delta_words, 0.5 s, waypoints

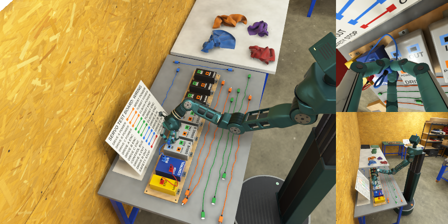R -63 1429 943, -17 94 -31, 95 24 19, 6, tips 0 -13 152, 5 3 148, -13 8 152. Base. Camera 1556, -4 78 62, 100 5 0

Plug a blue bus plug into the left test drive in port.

R left 2 up 33 near 1 tipaway 4 ccw 4 tipleft 3 close 6t500516491i487493491m523487485 B500500500
